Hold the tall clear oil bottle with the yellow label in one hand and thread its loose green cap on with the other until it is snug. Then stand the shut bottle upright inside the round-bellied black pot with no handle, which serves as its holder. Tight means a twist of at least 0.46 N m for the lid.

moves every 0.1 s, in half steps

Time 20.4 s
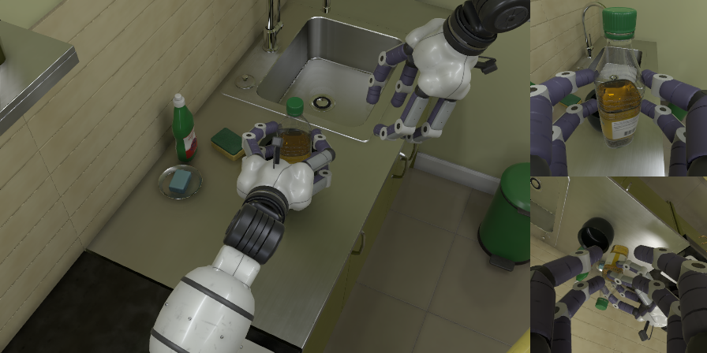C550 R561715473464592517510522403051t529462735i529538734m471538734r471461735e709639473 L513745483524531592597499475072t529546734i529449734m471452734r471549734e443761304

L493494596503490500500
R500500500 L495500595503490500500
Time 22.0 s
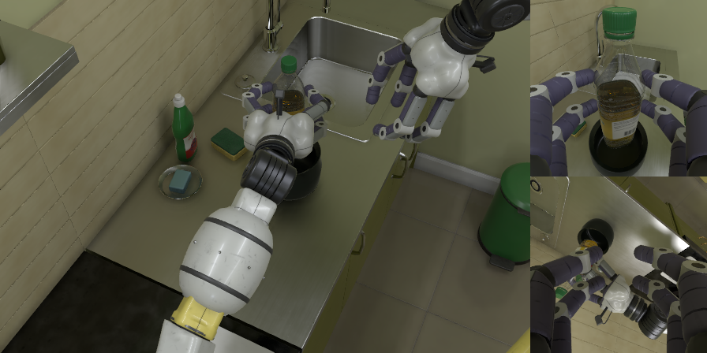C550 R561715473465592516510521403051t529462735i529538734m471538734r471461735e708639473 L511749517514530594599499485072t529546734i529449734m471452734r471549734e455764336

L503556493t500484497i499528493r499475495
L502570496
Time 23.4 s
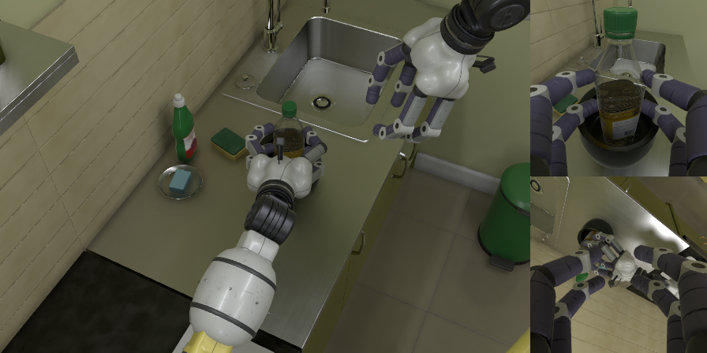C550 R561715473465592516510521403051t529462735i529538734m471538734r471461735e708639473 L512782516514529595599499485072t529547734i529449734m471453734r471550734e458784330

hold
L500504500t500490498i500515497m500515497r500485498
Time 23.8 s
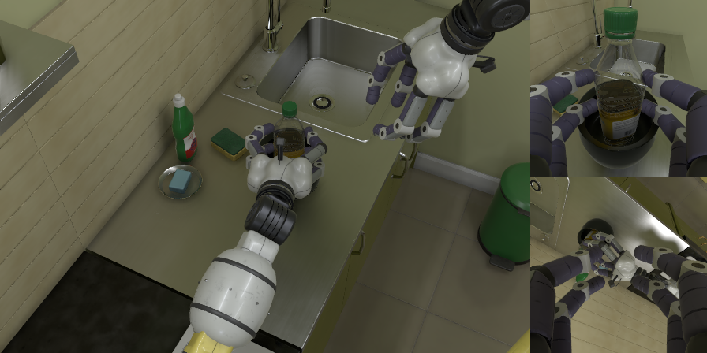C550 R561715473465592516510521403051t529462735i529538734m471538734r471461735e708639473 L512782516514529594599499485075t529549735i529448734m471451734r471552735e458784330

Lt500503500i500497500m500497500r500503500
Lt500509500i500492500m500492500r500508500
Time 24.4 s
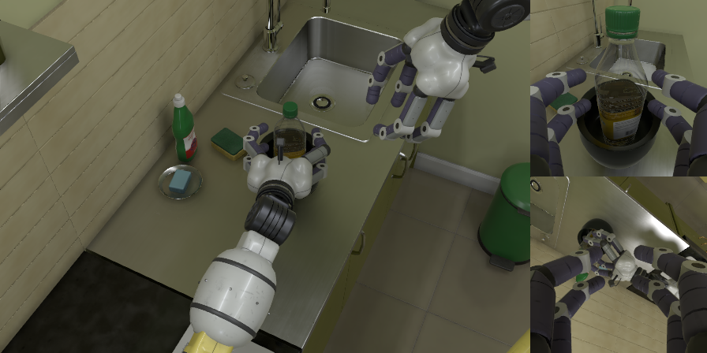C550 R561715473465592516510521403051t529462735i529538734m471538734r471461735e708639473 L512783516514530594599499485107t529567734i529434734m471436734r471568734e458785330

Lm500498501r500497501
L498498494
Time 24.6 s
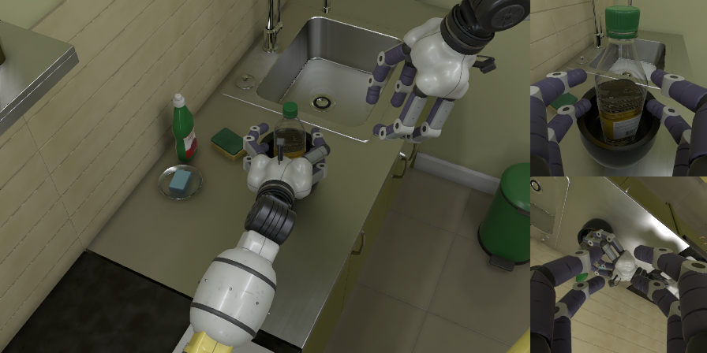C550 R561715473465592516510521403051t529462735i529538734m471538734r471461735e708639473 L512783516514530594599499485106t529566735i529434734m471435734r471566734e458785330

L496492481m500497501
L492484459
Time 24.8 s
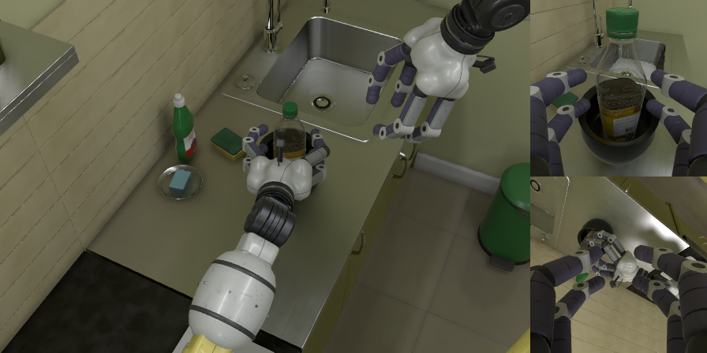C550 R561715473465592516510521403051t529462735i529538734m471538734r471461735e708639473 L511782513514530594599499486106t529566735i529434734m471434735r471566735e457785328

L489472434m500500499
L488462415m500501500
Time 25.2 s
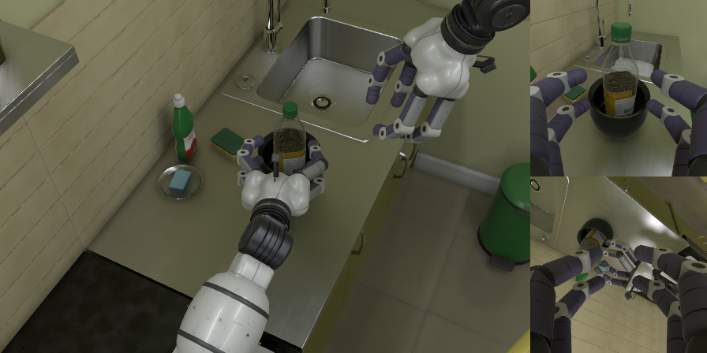C550 R561715473465592516510521403051t529462735i529538734m471538734r471461735e708639473 L509773495513529595599499486106t529566735i529434734m471434735r471566735e451783315

L487438413
L487436418
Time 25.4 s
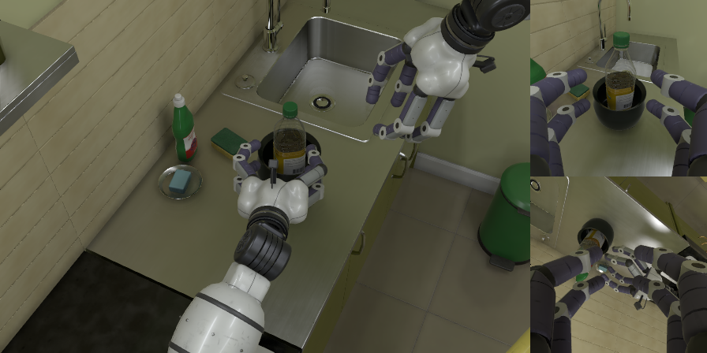C550 R561715473465592516510521403051t529462735i529538734m471538734r471461735e708639473 L507766486513529595599499486106t529566735i529434734m471434735r471566735e448778306

L491444430
L493454446
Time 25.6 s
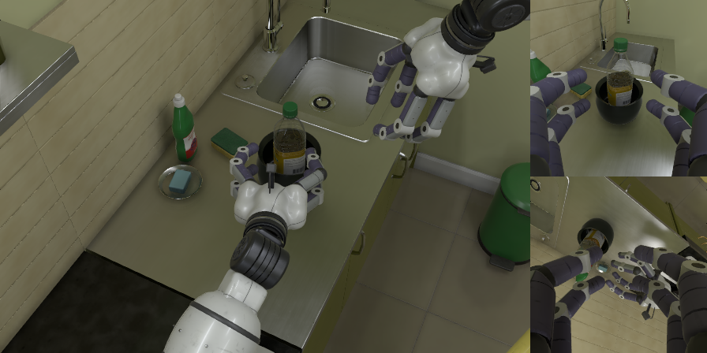C550 R561715473465592516510521403051t529462735i529538734m471538734r471461735e708639473 L506761479513529595599499486106t529566735i529434734m471434735r471566735e445774300

L494468465
L496482481
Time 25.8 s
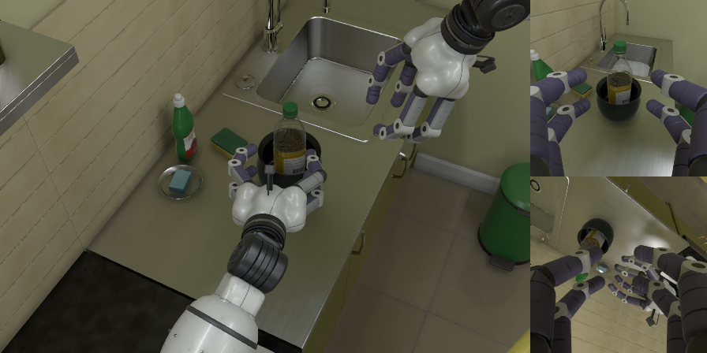C550 R561715473465592516510521403051t529462735i529538734m471538734r471461735e708639473 L505758475514529595599499486106t529566735i529434734m471434735r471565735e444772297

hold
hold
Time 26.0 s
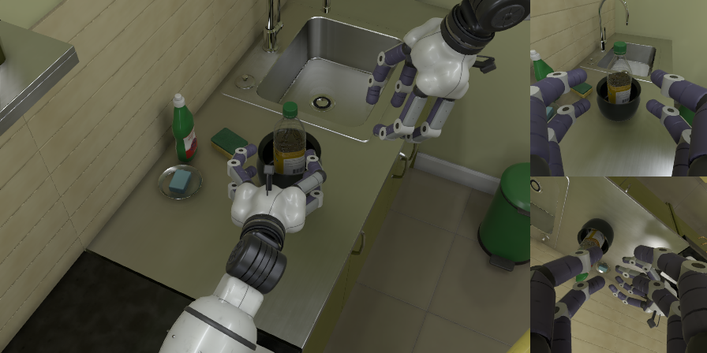C550 R561715473465592516510521403051t529462735i529538734m471538734r471461735e708639473 L505758475514530594599499486106t529566735i529434734m471434735r471565735e443771296

L500500500
hold
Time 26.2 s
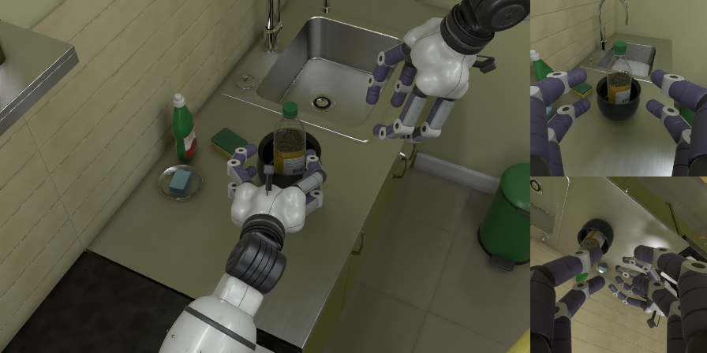C550 R561715473465592516510521403051t529462735i529538734m471538734r471461735e708639473 L505757475514530594599499485106t529566735i529434734m471434735r471565735e443771296

hold
hold
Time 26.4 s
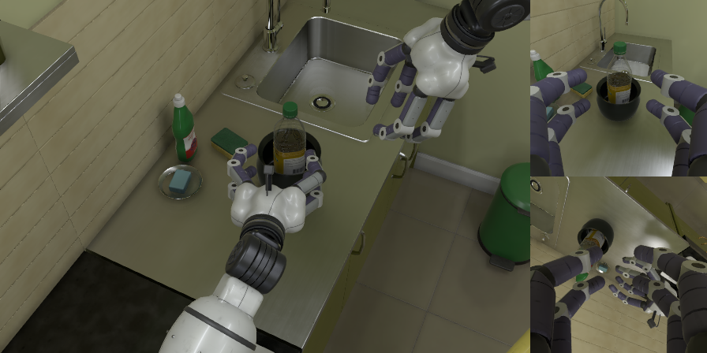C550 R561715473465592516510521403051t529462735i529538734m471538734r471461735e708639473 L505757475514530594599499485106t529566735i529434734m471434735r471565735e443771296

hold
hold
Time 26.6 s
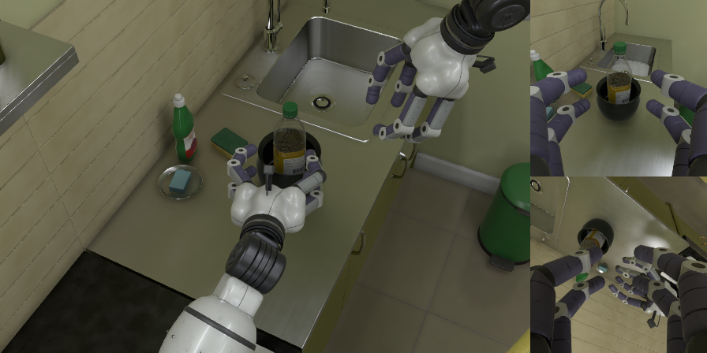C550 R561715473465592516510521403051t529462735i529538734m471538734r471461735e708639473 L505757475514530594599499485106t529566735i529434734m471434735r471565735e443771296

hold
hold
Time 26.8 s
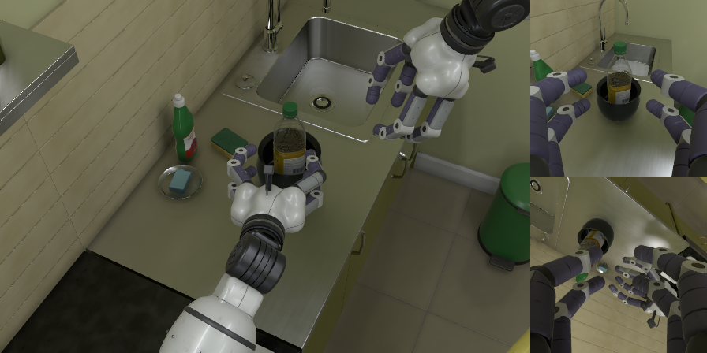C550 R561715473465592516510521403051t529462735i529538734m471538734r471461735e708639473 L505757475514530594599499485106t529566735i529434734m471434735r471565735e443771296

hold
hold
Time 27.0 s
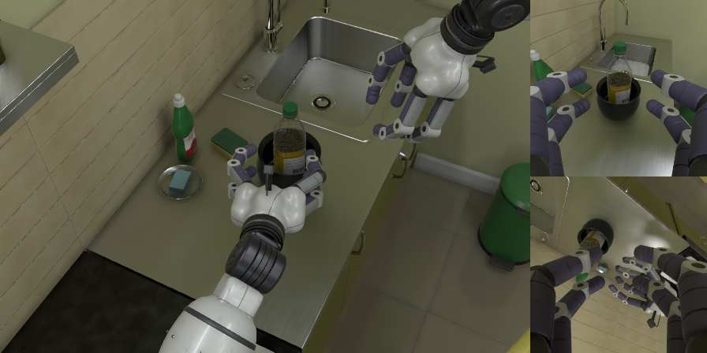C550 R561715473465592516510521403051t529462735i529538734m471538734r471461735e708639473 L505757475514530594599499485106t529566735i529434734m471434735r471565735e443771296

done
